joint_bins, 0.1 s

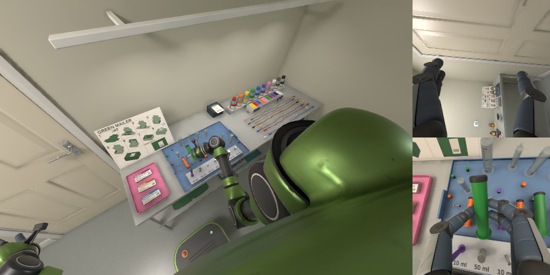R joints 18 -2 102 56 -89 54, 556 -225 120, 61 17 -77, 18 -98 -8, 19, tips 0 -18 145, 12 18 146, -12 18 146. L joints 34 -12 143 0 -80 0, 467 483 388, 83 56 0, 0 0 -100, 126, tips 0 75 145, 12 -74 147, -12 -74 147. Torso joints 750. Base. Head -33 52. Camera 96 -41 899, 52 -34 -78, -55 -84 0

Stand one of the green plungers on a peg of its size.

134 122 129 139 128 110 8 128 128 128 128 128 128 128 128 128 128 128 128 128 128 128 255 128 128 128 128 128 128 128 128 128 128 128 128 128 128 128
